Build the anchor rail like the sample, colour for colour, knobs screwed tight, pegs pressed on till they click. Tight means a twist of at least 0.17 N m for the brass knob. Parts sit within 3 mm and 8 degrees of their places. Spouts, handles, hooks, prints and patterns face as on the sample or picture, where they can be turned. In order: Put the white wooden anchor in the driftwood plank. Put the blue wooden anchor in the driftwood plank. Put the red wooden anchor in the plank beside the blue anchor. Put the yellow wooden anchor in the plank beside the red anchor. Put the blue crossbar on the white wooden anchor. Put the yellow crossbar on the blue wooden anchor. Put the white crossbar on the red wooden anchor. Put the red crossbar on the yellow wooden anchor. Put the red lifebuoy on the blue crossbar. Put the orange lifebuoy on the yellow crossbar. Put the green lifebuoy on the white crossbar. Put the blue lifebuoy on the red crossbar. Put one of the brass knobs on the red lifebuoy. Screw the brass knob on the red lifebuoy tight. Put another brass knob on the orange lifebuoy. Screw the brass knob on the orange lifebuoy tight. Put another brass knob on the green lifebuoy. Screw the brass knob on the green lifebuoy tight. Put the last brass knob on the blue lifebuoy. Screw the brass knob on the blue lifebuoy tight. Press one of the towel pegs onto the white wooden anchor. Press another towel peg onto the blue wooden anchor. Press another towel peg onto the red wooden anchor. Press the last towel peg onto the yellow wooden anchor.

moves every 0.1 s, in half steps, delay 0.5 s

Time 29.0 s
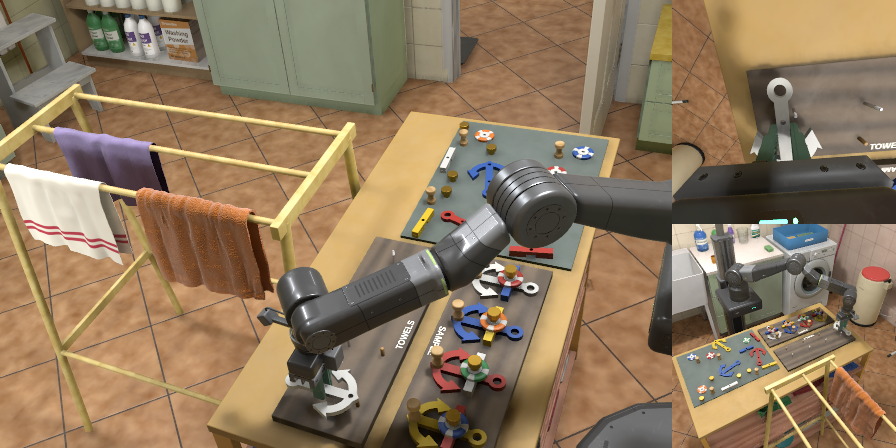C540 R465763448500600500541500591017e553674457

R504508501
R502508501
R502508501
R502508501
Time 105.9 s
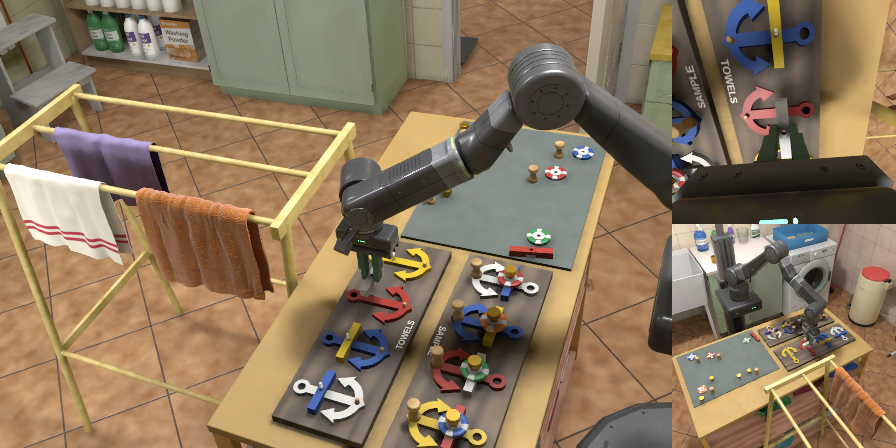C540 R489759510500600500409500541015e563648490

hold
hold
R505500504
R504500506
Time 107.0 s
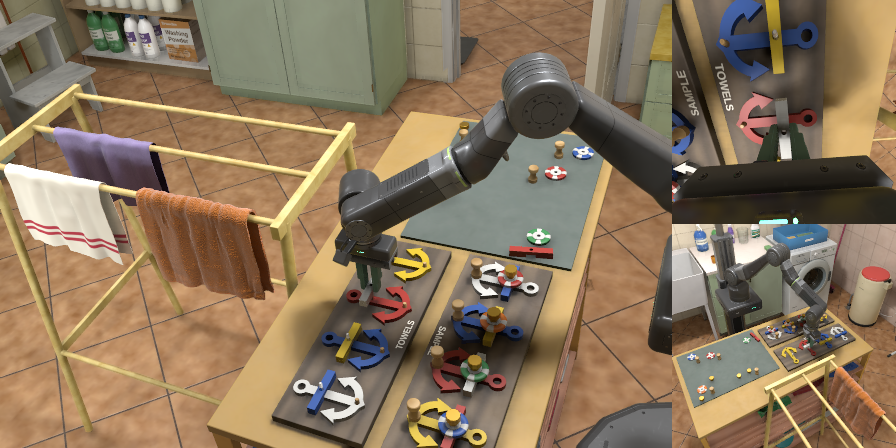C540 R488763509500600500409500541015e561650490

R502510501
R503508499
R503508499
R502508501
R502510501
R502510501
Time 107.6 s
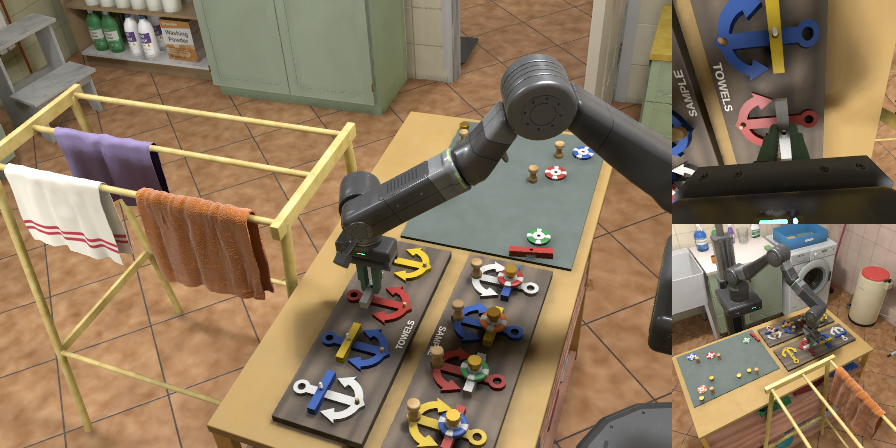C540 R488765509500600500409500541015e561651490

R504510501
R504510501
R502510501
R502510501500500500510
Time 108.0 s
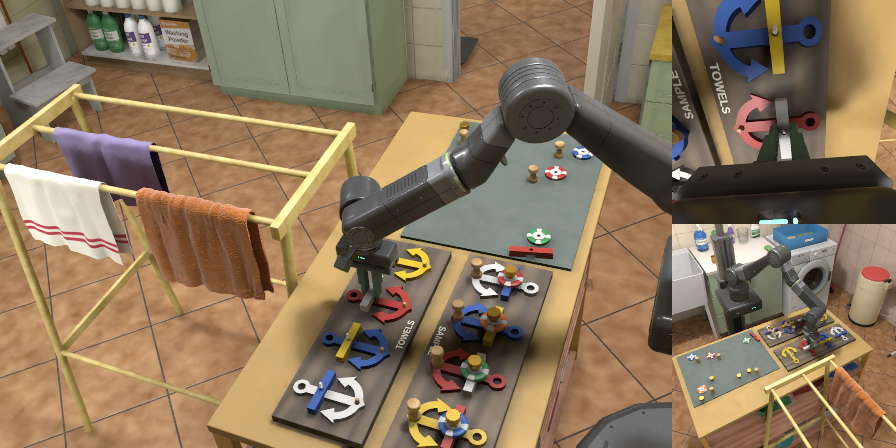C540 R488767509500600500409500541015e560652490

R502506501500500500508
hold
hold
hold
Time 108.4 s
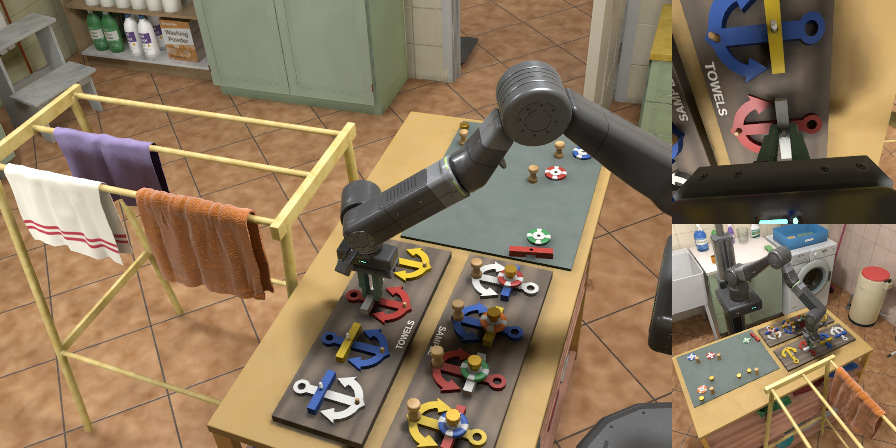C540 R488770509500600500409500541015e559653490

hold
R502482501
R504464501
R507446503499502502500
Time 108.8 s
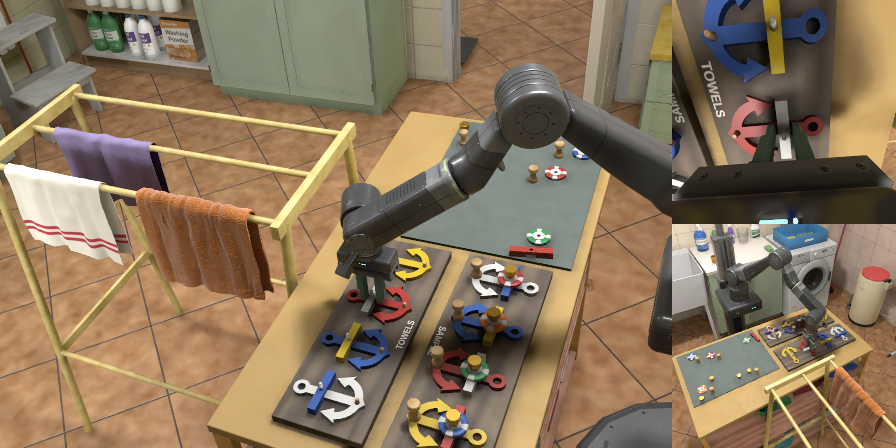C540 R488771509500600500409500541023e558654490

R515438506500506500504
R542442514500518500500
R572456524500532500500
R598474534500546500500
R616488539500554500500
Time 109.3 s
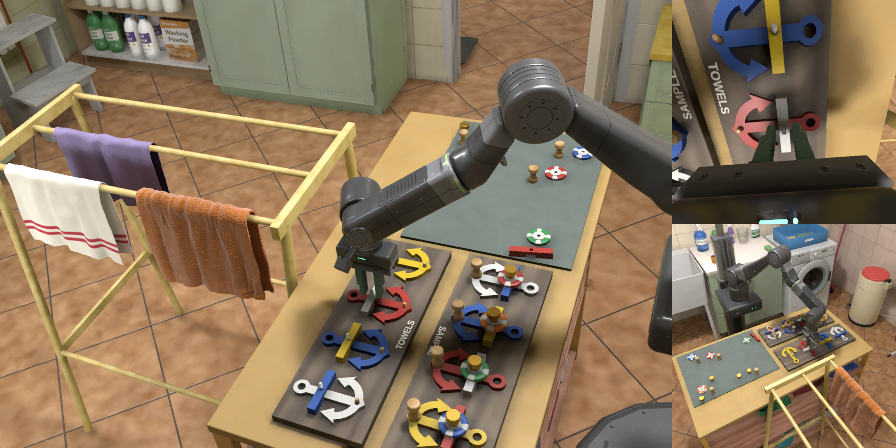C540 R489766509500600500409500541023e560652490

R623496542500556500500
R621496541500556500500
R621498541499556497500
R621498541499556497500
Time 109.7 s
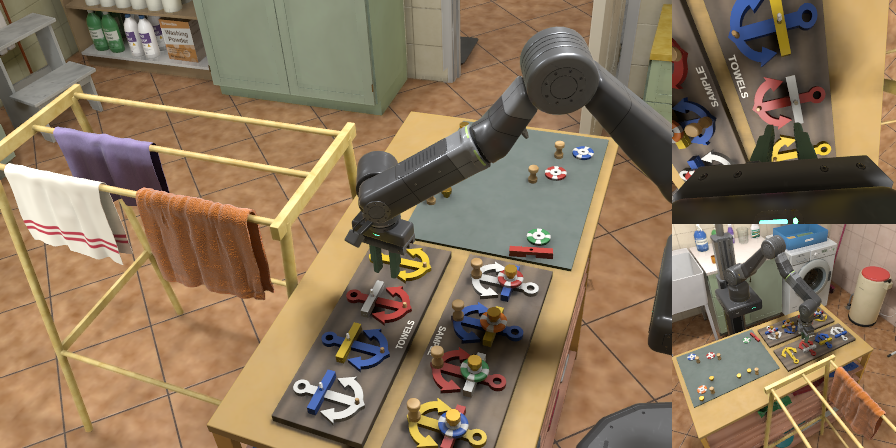C540 R499755513500600500417500556027e568641491

R621500541500554500500
R621500541500554500500
R621502541501556498500
R618506540501554498500
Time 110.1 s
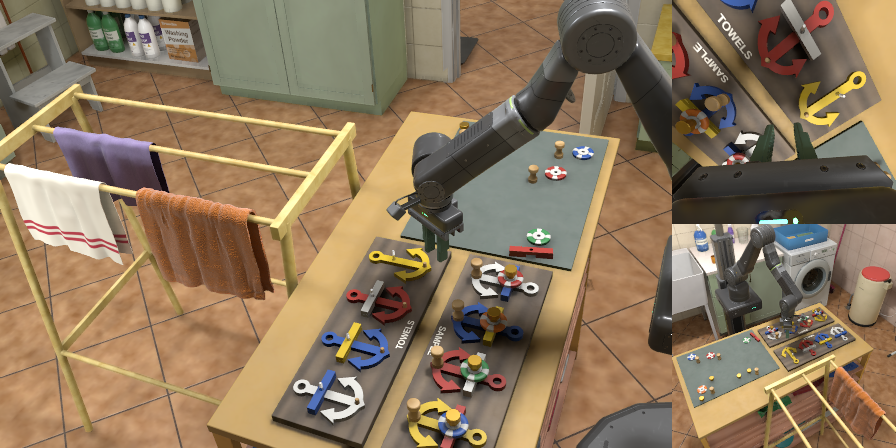C540 R525755521499600500448500585027e581628495

R605520534501548498500
R586536527501538498500
R552544516500524500500
R523544507500510500500
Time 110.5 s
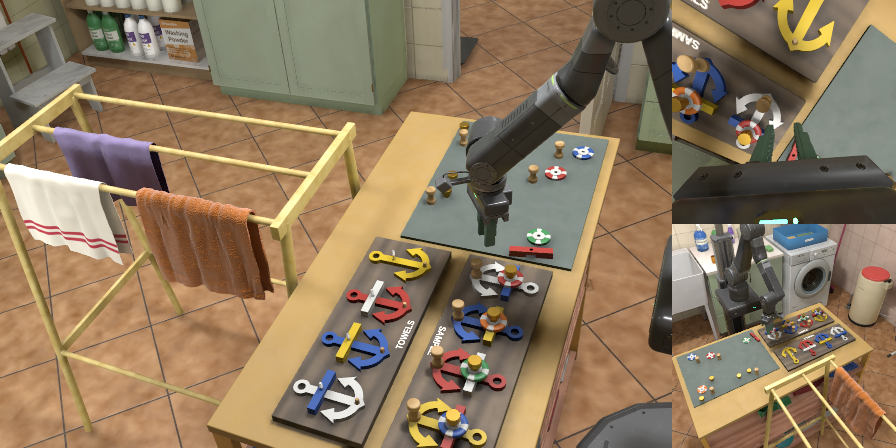C540 R551755530499600499487500599027e594620500

R508530501
R503516499
hold
hold
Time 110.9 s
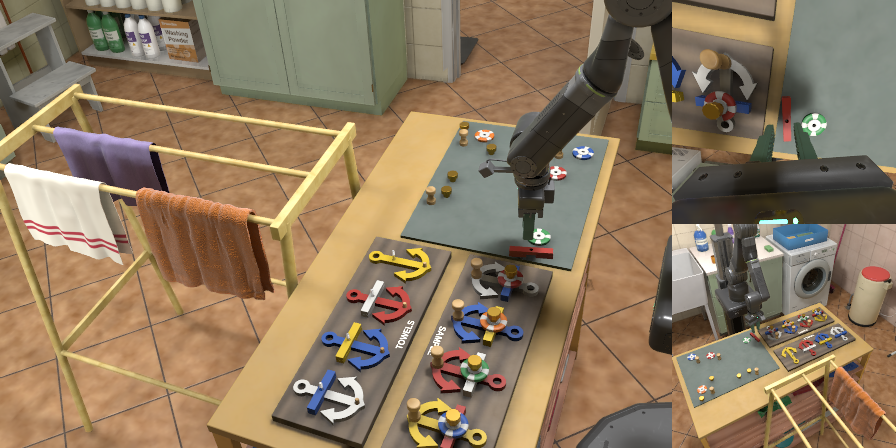C540 R572761536500600500520500598027e600618507

hold
hold
hold
R501500498
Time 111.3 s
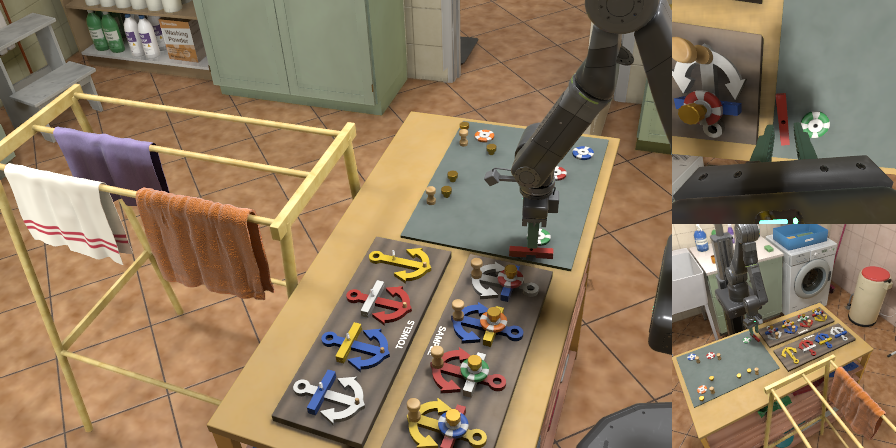C540 R574766537500600500522500598027e595621510

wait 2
R501498498
hold
R501500498
R503508499500502500500
R503516499
R501522498
R500526500
R502524501
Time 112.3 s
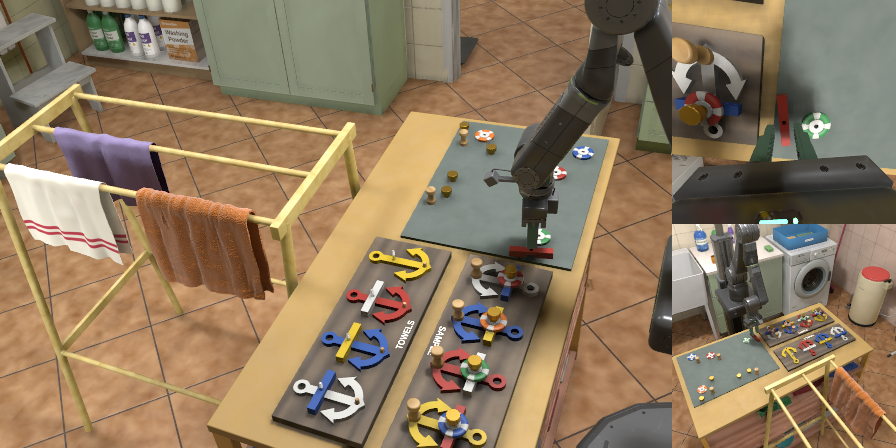C540 R573766536500600500522500598027e594622510

R503518499
hold
hold
R500498500500500500482
